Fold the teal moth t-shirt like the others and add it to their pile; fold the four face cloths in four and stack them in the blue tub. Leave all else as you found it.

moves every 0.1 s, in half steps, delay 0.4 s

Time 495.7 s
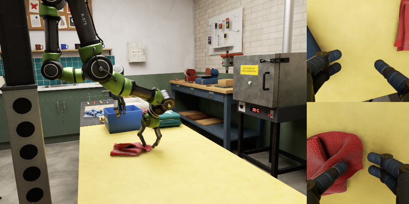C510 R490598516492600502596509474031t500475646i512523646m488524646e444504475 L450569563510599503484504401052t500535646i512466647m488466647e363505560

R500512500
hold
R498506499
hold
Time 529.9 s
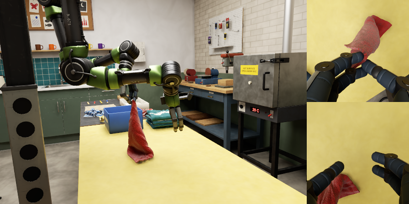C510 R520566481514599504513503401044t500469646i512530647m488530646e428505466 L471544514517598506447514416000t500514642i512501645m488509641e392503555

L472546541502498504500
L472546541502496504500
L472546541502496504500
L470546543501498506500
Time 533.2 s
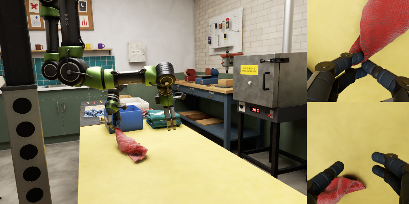C510 R512568491511599503512501401044t500469646i512530647m488530646e422505466 L442585549504600509465510407000t500514642i512501645m488509641e363505562

R453510557499500504500 L473498483497484498500
R450512555 L475498483497484498500
R451516554499500504500 L476500481497484498500
R450520551499500504500 L479500481497486498500
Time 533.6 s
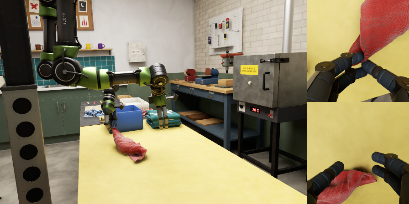C510 R504569501509600502512501401044t500469646i512530647m488530646e418505464 L438584546505600506474507404000t500514642i512501645m488509641e357504563

R450526548501500506500 L479502481497488498500
R448528547 L482502480497490498500
R449530545499500504500 L482502480496488499500
R449530545499500504500 L482502480496488499500
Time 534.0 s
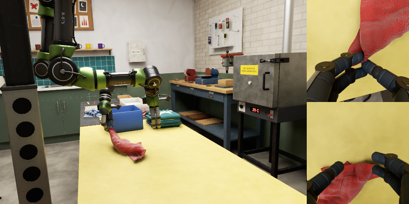C510 R497571509507600501512500401044t500469646i512530647m488530646e415504462 L435584544505600505482506402000t500514642i512501645m488509641e353503563

R449530545499500504500 L482502480496488499500
R449530545 L484502481497490498500
R453528540499500504500 L484502481498490499500
R458524536 L487502484498492499500
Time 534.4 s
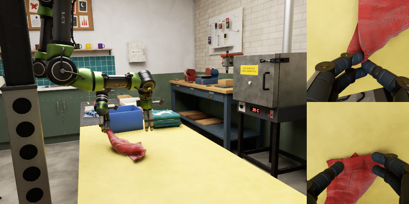C510 R489576517504600500512500401044t500469646i512530647m488530646e414504459 L432584540506600504489504401000t500514642i512501645m488509641e349502565

R466518528 L487500486498492499500
R475514522501500503500 L492500490
L495500494
hold
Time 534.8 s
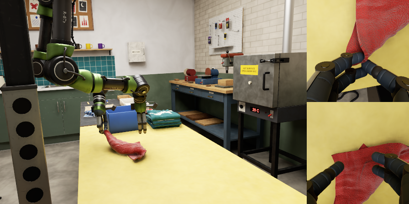C510 R480581525502600500512499401044t500469646i512530647m488530646e415504457 L429585537506600503495503400000t500514642i512501645m488509641e346501566

hold
hold
hold
hold
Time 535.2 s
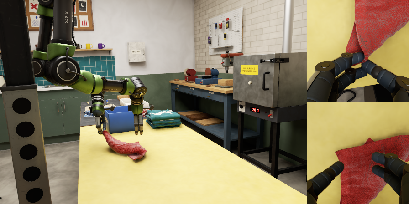C510 R476584528500600500512500401044t500469646i512530647m488530646e416504456 L428585536507600502498502400000t500514642i512501645m488509641e345501568

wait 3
R498508503500498500500t500503499i500498500m500499500
R494516508500496500500t500511498i500492499m500493499
R491526516500492500500t500504500i500497500m500498500
R486534520500490500500t500511497i500491498m500491498
R486540524501488498500t500496501i500502501m500501501
R485542526501488498500
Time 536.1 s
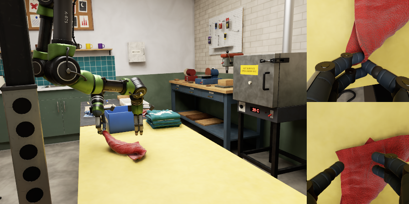C510 R476584529500600500513500401042t500470645i512529647m488530646e417504456 L428585536507600502498502400000t500514642i512501645m488509641e345501568

R485542526500486500500i500504501
R483540525500486500500
R486536524502488501500
R486532520502490501500
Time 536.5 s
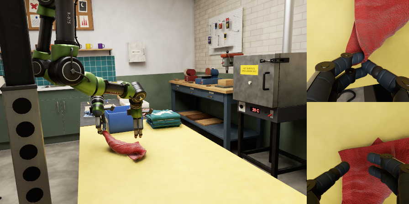C510 R474590532500600500518500402030t500477644i512524646m488524646e419505458 L428585536507600502498502400000t500514642i512501645m488509641e345501568

R490526515500492500500
R492520512500494500500
R495512507
R498508503
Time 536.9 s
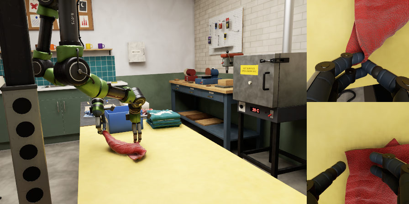C510 R472598537500600500527500404038t500472645i512527647m488527647e424505462 L428585536507600502498502400000t500514642i512501645m488509641e345501568

R500508500
R498508499
R498508499
R498508499
